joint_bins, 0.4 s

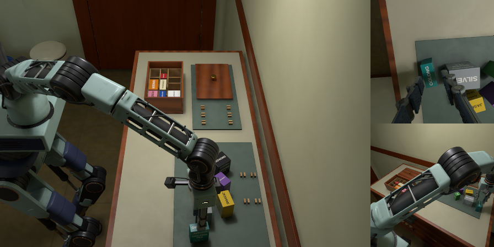R joints 42 60 22 61 -21 63 -32, 583 -334 117, 0 1 -100, -19 98 0, 39. Torso joints 369. Base. Camera 528 -906 1077, 1 71 -71, 100 -1 1

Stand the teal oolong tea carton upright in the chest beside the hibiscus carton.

128 133 128 121 128 131 126 71 128 128 128 128
